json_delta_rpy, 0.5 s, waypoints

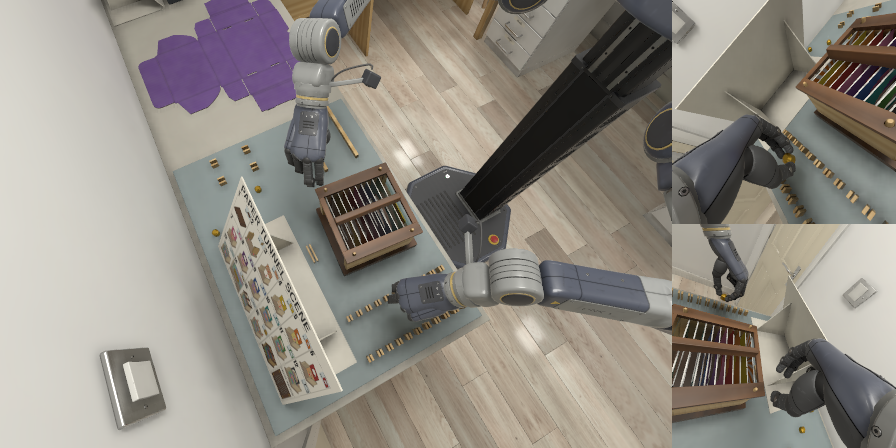R 616 -97 233, 8 12 -99, 60 79 14, 28, tips 15 26 125, 24 68 126, 7 68 125, -10 40 66, -21 39 60. L 564 206 146, -1 0 -100, -94 35 1, 11, tips 15 -34 124, 24 -59 125, 6 -60 125, -10 -42 56, -22 -42 51. Base. Camera 726 207 813, -14 -30 -94, -88 47 -1

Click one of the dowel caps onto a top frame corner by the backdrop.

{"right": {"position": {"x": 13.5, "y": -15.3, "z": 4.7}, "rotation": {"roll": 1.0, "pitch": -0.8, "yaw": -6.2}, "grip": 0.30, "thumb": {"thumb_x": 0.1, "thumb_y": -0.3, "thumb_z": 0.1}, "index": {"index_x": 0.0, "index_y": 0.8, "index_z": 0.0}, "middle": {"middle_x": 0.0, "middle_y": 0.5, "middle_z": 0.0}, "ring": {"ring_x": 0.0, "ring_y": 0.1, "ring_z": 0.0}, "little": {"little_x": 0.5, "little_y": 0.0, "little_z": -0.6}}, "left": {"position": {"x": 46.0, "y": -99.0, "z": 58.2}, "rotation": {"roll": -0.4, "pitch": -0.4, "yaw": 0.0}, "grip": 0.00, "thumb": {"thumb_x": 0.9, "thumb_y": -8.6, "thumb_z": -2.9}, "index": {"index_x": -0.7, "index_y": 4.0, "index_z": -1.4}, "middle": {"middle_x": -0.1, "middle_y": 4.1, "middle_z": -1.5}, "ring": {"ring_x": -0.1, "ring_y": 0.1, "ring_z": 0.2}, "little": {"little_x": 0.6, "little_y": -0.1, "little_z": 0.5}}, "base": {"forward": -0.2, "left": 0.0, "turn_left": 0.0}}
